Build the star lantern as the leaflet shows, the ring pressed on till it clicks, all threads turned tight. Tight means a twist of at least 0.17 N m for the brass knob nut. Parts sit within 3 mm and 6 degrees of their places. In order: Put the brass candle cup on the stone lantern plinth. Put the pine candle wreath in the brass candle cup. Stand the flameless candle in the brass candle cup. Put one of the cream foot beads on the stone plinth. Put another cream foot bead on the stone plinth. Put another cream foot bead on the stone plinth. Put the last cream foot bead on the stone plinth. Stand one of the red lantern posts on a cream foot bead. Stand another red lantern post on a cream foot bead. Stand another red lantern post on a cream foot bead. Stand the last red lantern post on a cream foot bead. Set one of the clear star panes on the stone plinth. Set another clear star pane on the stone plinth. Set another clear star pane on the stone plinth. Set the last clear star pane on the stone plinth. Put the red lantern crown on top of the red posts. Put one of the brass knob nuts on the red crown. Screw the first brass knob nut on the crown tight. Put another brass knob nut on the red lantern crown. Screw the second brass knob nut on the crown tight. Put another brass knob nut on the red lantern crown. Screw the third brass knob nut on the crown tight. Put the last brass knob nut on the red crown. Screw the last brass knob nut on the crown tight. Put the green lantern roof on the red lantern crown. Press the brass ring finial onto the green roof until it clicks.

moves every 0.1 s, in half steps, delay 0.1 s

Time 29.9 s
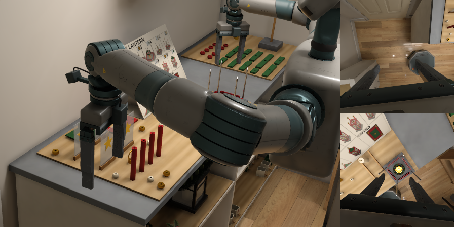C528 R572712777499600500595501531056e649647739 L477673501500600500537500593128e533605437

R340498462
R333508461
R333510461
R341524463
R353550464
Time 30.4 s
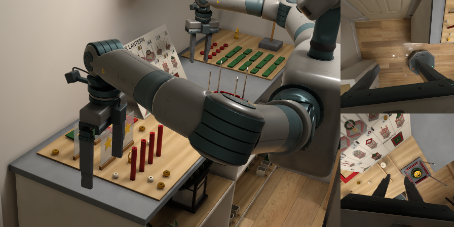C528 R538713769500600499595500532050e618646741 L477673501500600500537500593128e533605437

R384586470
R424618481502498501500e417544483
R463624492e454544487
R490606497
R501570498
